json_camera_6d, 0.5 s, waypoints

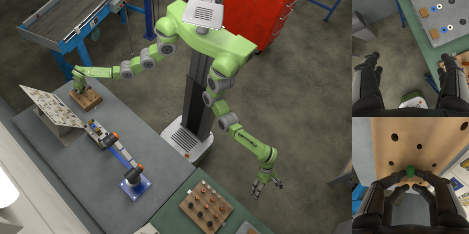R -708 -200 1739, -35 36 86, -39 78 -49, 17, tips 19 -16 147, 18 17 147, -18 11 147, -18 -10 147. L 477 383 1239, 20 83 53, -93 33 -18, 126, tips 18 74 147, 18 -74 147, -18 -74 147, -18 74 147. Base. Camera 1505, 4 -51 -86
{"right": {"position": [-0.708, -0.200, 1.739], "rotation": [0.853, 0.505, 0.132, -0.388, 0.784, -0.485], "gripper": 0.017, "thumb": [0.019, -0.016, 0.147], "index": [0.018, 0.017, 0.147], "middle": [-0.018, 0.011, 0.147], "ring": [-0.018, -0.010, 0.147]}, "left": {"position": [0.477, 0.383, 1.239], "rotation": [0.323, 0.453, -0.831, -0.925, 0.335, -0.177], "gripper": 0.126, "thumb": [0.018, 0.074, 0.147], "index": [0.018, -0.074, 0.147], "middle": [-0.018, -0.074, 0.147], "ring": [-0.018, 0.074, 0.147]}, "base": [0.000, 0.000, 0.000]}

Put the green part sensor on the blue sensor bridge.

{"right": {"position": [-0.707, -0.208, 1.726], "rotation": [0.853, 0.505, 0.133, -0.388, 0.784, -0.485], "gripper": 0.000, "thumb": [0.019, 0.002, 0.140], "index": [0.018, -0.009, 0.135], "middle": [-0.018, -0.008, 0.136], "ring": [-0.018, 0.012, 0.135]}, "left": {"position": [0.477, 0.383, 1.239], "rotation": [0.324, 0.454, -0.830, -0.925, 0.335, -0.178], "gripper": 0.126, "thumb": [0.018, 0.074, 0.147], "index": [0.018, -0.074, 0.147], "middle": [-0.018, -0.074, 0.147], "ring": [-0.018, 0.074, 0.147]}, "base": [0.000, 0.000, 0.000]}
